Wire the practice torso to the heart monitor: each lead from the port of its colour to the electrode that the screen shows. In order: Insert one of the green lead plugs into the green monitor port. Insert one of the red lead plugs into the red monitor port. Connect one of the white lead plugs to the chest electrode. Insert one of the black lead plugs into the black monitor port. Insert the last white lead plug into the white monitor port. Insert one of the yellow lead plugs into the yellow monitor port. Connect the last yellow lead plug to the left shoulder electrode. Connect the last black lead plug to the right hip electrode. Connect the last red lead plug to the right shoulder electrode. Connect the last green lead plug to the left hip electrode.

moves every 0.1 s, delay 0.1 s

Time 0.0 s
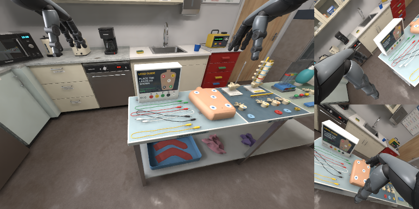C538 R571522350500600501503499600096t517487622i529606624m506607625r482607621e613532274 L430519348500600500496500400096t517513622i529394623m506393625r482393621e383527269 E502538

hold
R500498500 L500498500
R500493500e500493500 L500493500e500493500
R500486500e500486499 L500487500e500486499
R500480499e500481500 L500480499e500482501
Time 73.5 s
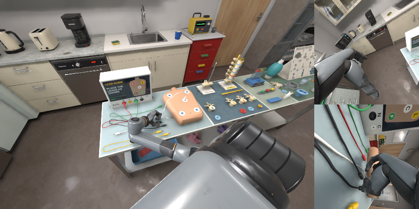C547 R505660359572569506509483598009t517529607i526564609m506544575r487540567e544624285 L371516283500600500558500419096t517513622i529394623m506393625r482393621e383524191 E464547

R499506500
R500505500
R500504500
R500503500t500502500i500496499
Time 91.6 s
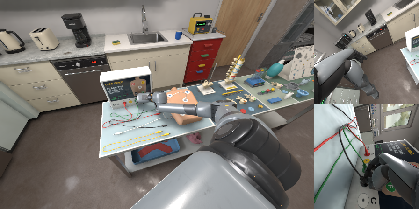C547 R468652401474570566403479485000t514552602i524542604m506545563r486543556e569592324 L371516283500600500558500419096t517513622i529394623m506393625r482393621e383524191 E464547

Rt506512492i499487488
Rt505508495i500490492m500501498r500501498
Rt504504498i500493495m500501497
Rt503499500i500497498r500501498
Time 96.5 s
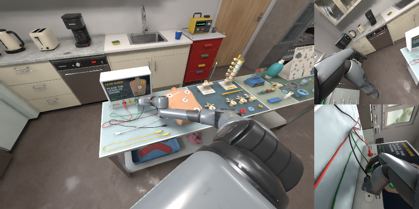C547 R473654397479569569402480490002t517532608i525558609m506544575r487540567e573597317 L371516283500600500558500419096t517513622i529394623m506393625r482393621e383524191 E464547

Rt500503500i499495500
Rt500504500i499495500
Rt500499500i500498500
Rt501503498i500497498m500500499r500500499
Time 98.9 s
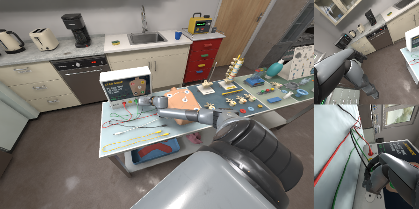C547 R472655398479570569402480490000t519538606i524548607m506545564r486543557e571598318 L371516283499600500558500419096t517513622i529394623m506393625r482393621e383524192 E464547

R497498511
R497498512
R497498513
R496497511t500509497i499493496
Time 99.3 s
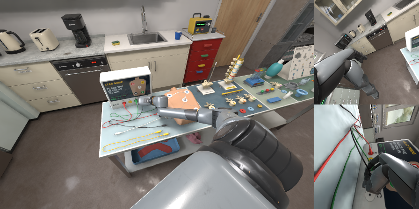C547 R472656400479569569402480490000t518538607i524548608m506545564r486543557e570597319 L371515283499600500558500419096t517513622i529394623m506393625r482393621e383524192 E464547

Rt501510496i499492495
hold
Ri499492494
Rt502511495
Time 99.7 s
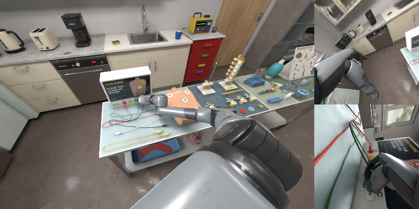C548 R472656402479569569402481490000t517538608i524548609m506545564r486543557e569597319 L371516283500600500558500419096t517513622i529394623m506393625r482393621e383524191 E464547

hold
hold
hold
hold
hold
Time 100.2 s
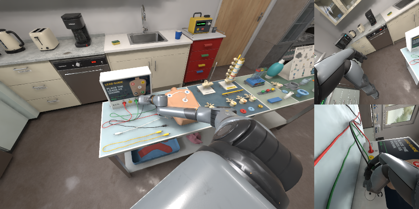C548 R472656401479570569402481490000t517539607i524547609m506545564r486543557e569597319 L371516283500600500558500419096t517513622i529394623m506393625r482393621e383524191 E464547

hold
R500499499500500500500
Rt502505497i500498496m500499502r500499502
Rt501497499i501508499m500500506r500499505
Rt501490502i501515501m500499510r500497507
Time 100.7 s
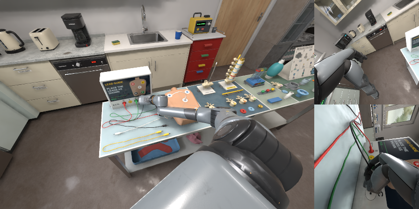C548 R472656401479570569402480490000t516539607i524548608m506545564r486543557e569597319 L371516283500600500558500419096t517513622i529394623m506393625r482393621e383524191 E464547

Rt500489502i501515501m500499508r500498507
Rt500492501i501513502m500500505
Rt500497499i501511501r500500503
Rt500500499i501509501
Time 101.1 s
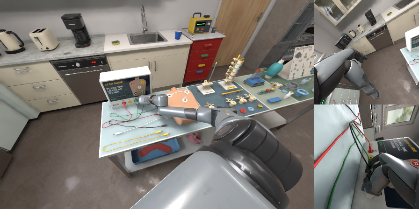C547 R472656402479569569402480490006t517529608i525560608m506543574r487540566e569597319 L371516283499600500558500419096t517513622i529394623m506393625r482393621e383524191 E464547

hold
R494498497500500500500
R493495493i501507502 L498501499
R494495490i501507503
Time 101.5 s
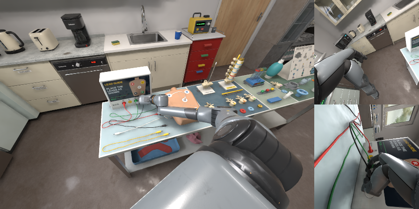C548 R472655401478569569403480489007t517529607i525563607m506544575r487540567e569597319 L371516283499600500558500419096t517513622i529394623m506393625r482393621e383524191 E464547

R496496489
R498497490
R502498493i500504502 L499500501
R503499496i500497500
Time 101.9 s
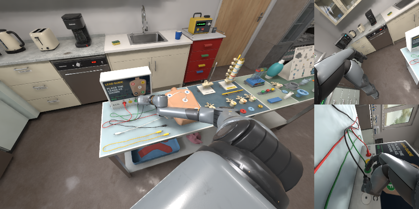C547 R471653398478569569403480489011t517529608i526569610m506544575r487540567e572596318 L371516282500600500558500419096t517513622i529394623m506393625r482393621e383524191 E464547

Ri499494499 L501499501
R502500500 L501499501
Ri500497499
hold
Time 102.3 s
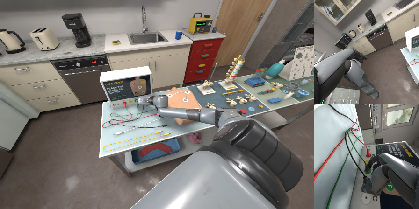C547 R472652396479569569403480490008t517529607i526564610m506544575r487540567e573596318 L371516283500600500558500419096t517513622i529394623m506393625r482393621e383524191 E464547

R502502500
R504504499i500497500
R503504499t500503500i499495500
Ri499495500 L500500499
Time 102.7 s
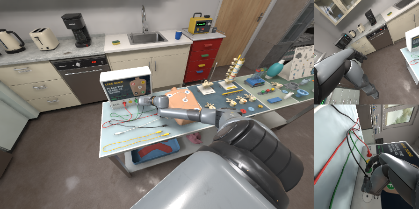C548 R473653396479569569403480490007t517529607i525563609m506544575r487540567e574597317 L371516283500600500558500419096t517513622i529394623m506393625r482393621e383524191 E464547

Rt500503500i499495500
Rt500503500i499495500
Rt500503500i499495500
Rt500503500i499494499
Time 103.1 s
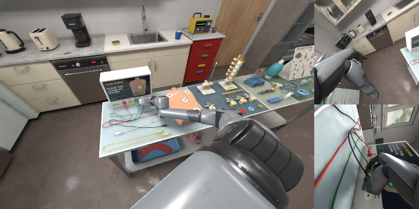C547 R473654396479569569403480490001t517533608i525556609m506544575r487540567e574597317 L371516283500600500558500419096t517513622i529394623m506393625r482393621e383524191 E464547

Rt500504500
Rt500501500i500500499
R500500500t501502499i500497498r500500499
Rt501505498i500494497m500500497r500500497
Rt501505498
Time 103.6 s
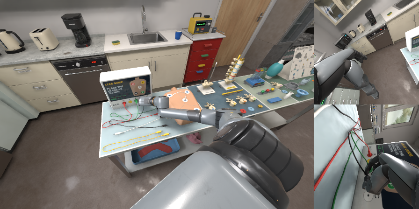C547 R473654396479569569403480490000t517535608i524553609m506544575r487540566e574597317 L371516283500600500558500419096t517513622i529394623m506393625r482393621e383524191 E464547

Rm500500497r500500497
Rm500500497r500500497
Rm500500497r500500497
Rm500500497r500500497
hold
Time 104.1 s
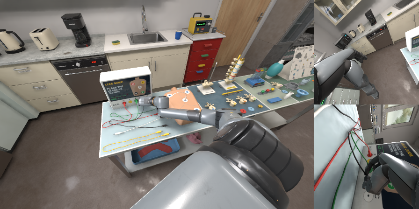C547 R473654396479569569403480490000t517535608i524552609m506544569r487540561e574597317 L371516283500600500558500419096t517513622i529394623m506393625r482393621e383524191 E464547

Rm500500497r500500497
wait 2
R500500502t501508497i499492496m500501498r500501499
R498499506t501510495i499491494m500501498
R497499509i499491494r500502499
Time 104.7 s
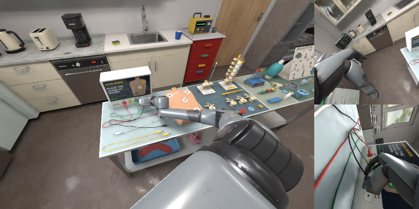C547 R473654396479569569403480490000t517535608i524551609m506544566r487540558e573597317 L371516283500600500558500419096t517513622i529394623m506393625r482393621e383524191 E464547

R498499510m500500499
R498500510
R498500511
R498500512
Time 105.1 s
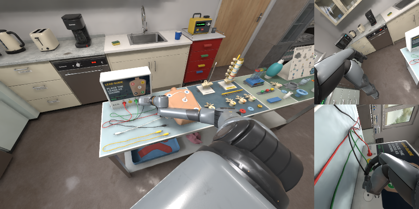C547 R472654398479570569403480490000t517536606i524551608m506545564r487542557e572597319 L371516283499600500558501419096t517513622i529394623m506393625r482393621e383524192 E464547

R498500512
R499499512
R498499512
R498499513
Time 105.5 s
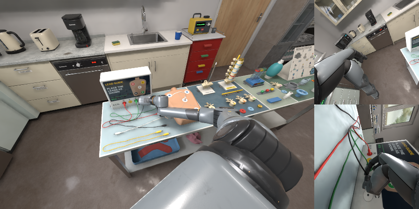C547 R472654399479570569403480490000t518536606i524551608m506545564r486542557e571596319 L371516283499600500558501419096t517513622i529394623m506393625r482393621e383524192 E464547

hold
hold
R500501503
R500500504
R500500502
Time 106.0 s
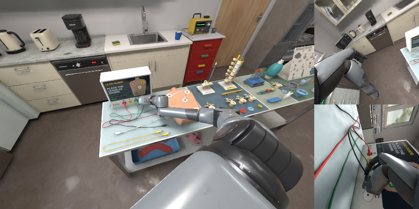C547 R472654399479569569403480490000t518536606i524551608m506545564r486542557e572597319 L371516283500600500558501419096t517513622i529394623m506393625r482393621e383524192 E464547

R502498499t501509498
R502500497t501505499i500496497m500499502r500500502
R501500497t501497500i501506499m500500506r500499505
R501498496t501492501i501512500m500498508r500500507
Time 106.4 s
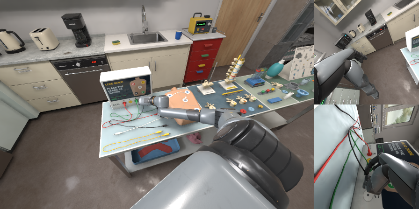C548 R473654397479569569402480490000t517536607i524552609m506545564r487542557e573597317 L371516283500600500558500419096t517513622i529394623m506393625r482393621e383524191 E464547

R502495493t500491501i501512500m500499508r500499506
R501492490501498500500t500494501r500499505
R496491485501494501500t500498500i500503500m500501503
R489493479501489502500
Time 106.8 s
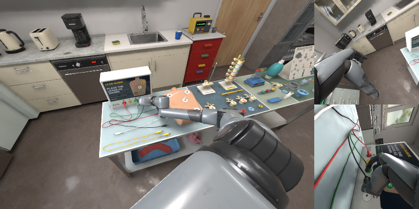C547 R473652395478569569403480489009t517528608i526564609m506543574r487541565e575596317 L371516283500600500558500419096t517513622i529394623m506393625r482393621e383524191 E464547

R485496474502485503500
R482497472502483504500
R481498471502482504500
R481498471502481503500
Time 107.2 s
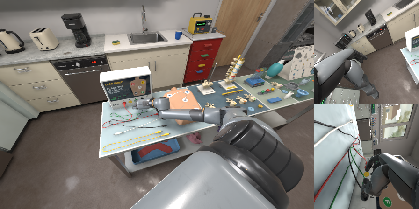C548 R467650384462566565408477469009t517528608i526565609m506544575r487541567e577593317 L371516283500600500558500419096t517513622i529394623m506393625r482393621e383524191 E464547

R481499470502481502500
R481498471502482502500
R481498471502482502500
R481498471501482501500
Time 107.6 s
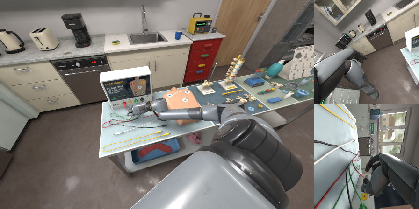C548 R458649371443562554420475445009t517528608i526565609m506544575r487541567e575591321 L371516283500600500558500419096t517513622i529394623m506393625r482393621e383524191 E464547

R481498470501481500500
R481498471501481500500
R481499471501482499500
R482500473501482498500
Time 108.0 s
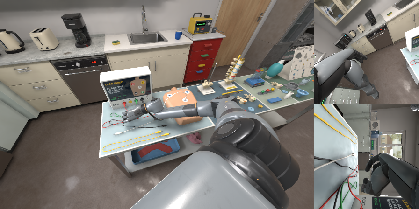C547 R449648358430561538439476425009t517528608i526565609m506544575r487541567e569587327 L371516283500600500558500419096t517513622i529394623m506393625r482393621e383524191 E464547

R483503475501481498500
R486507480501481498500
R489510483500482497500
R490512485501482496500
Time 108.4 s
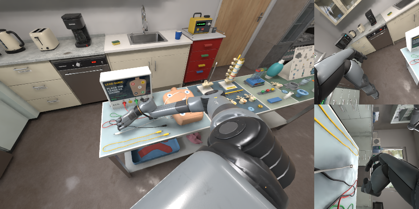C547 R442650347424562519461479410009t517528608i526565609m506544575r487541567e558585332 L371516283499600500558500419096t517513622i529394623m506393625r482393621e383524191 E464547

R490513486501482496500
R491513488501483495500
R493511490501484495500
R496508494501489496500
